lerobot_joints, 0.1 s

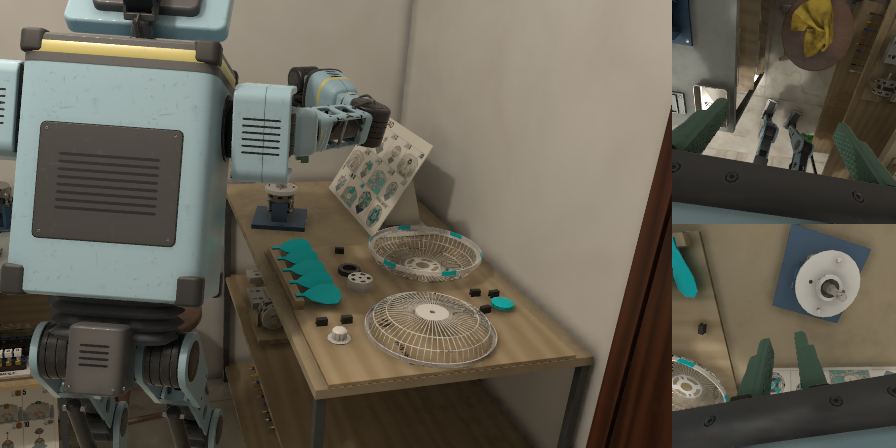R joints 105 40 -75 79 82 -100 -82, 579 -287 209, -4 -1 -100, 87 49 -4, 24. L joints 92 43 -55 112 82 -114 78, 460 221 242, 0 0 -100, 26 -97 0, 110. Torso joints 436. Base. Camera -1245 -388 754, 93 0 -37, 2 -100 7
{"right_j1.pos": 104.6, "right_j2.pos": 40.1, "right_j3.pos": -74.6, "right_j4.pos": 78.7, "right_j5.pos": 82.1, "right_j6.pos": -100.4, "right_j7.pos": -82.0, "right_grip.pos": 21, "left_j1.pos": 91.6, "left_j2.pos": 42.6, "left_j3.pos": -55.1, "left_j4.pos": 112.0, "left_j5.pos": 81.9, "left_j6.pos": -113.7, "left_j7.pos": 77.7, "left_grip.pos": 100, "t1.pos": 436.4, "forward.pos": 0.0, "left.pos": 0.0, "turn_left.pos": 0.0}

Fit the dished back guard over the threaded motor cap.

{"right_j1.pos": 103.7, "right_j2.pos": 48.7, "right_j3.pos": -74.7, "right_j4.pos": 84.8, "right_j5.pos": 85.9, "right_j6.pos": -103.2, "right_j7.pos": -67.5, "right_grip.pos": 21, "left_j1.pos": 91.5, "left_j2.pos": 42.6, "left_j3.pos": -55.2, "left_j4.pos": 112.0, "left_j5.pos": 81.8, "left_j6.pos": -113.7, "left_j7.pos": 77.7, "left_grip.pos": 100, "t1.pos": 436.8, "forward.pos": -0.2, "left.pos": 0.0, "turn_left.pos": 0.0}
